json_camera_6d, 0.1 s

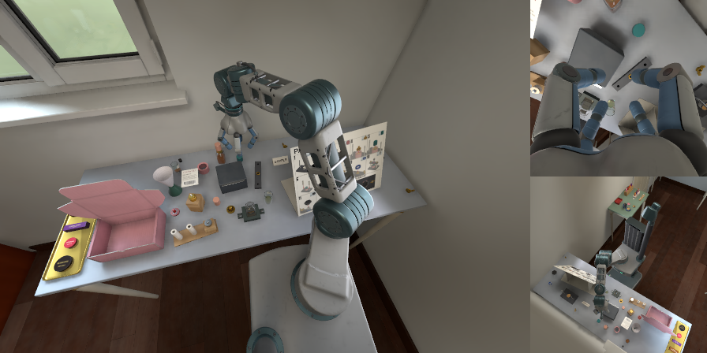R -102 -125 767, 0 58 81, 100 -5 4, 60, tips 0 -40 158, 39 0 157, 0 40 157, -39 0 157. Base. Head -6 54. Camera 1554, 0 -58 -81
{"arm": {"position": [-0.102, -0.125, 0.767], "rotation": [-0.066, -0.812, 0.580, 0.998, -0.054, 0.037], "gripper": 0.060, "thumb": [0.000, -0.040, 0.158], "index": [0.039, 0.000, 0.157], "middle": [0.000, 0.040, 0.157], "ring": [-0.039, 0.000, 0.157]}, "base": [0.000, 0.000, 0.000], "head": [-0.098, 0.950]}

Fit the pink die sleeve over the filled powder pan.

{"arm": {"position": [-0.155, -0.113, 0.771], "rotation": [-0.144, -0.805, 0.576, 0.990, -0.118, 0.082], "gripper": 0.060, "thumb": [0.000, -0.039, 0.158], "index": [0.039, 0.000, 0.157], "middle": [0.000, 0.039, 0.157], "ring": [-0.040, 0.000, 0.157]}, "base": [0.000, 0.000, 0.000], "head": [-0.098, 0.950]}
